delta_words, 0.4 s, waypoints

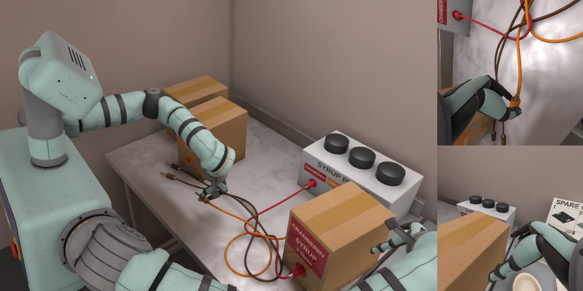R 358 620 499, -38 81 45, 78 1 63, 54, tips 13 -5 105, 13 85 105, 6 37 62. L -41 762 764, -63 77 7, -70 -52 -49, 6, tips 13 -27 104, 13 -52 105, 5 -38 53. Base. Camera 828, 0 60 80, 100 0 0

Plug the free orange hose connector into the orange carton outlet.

R right 0 close 1t500500500i500500500m500500500 L left 25 up 2 away 17 tipnear 6 cw 18 tipleft 9 close 6t501488496i502512496m500500500 B500500500
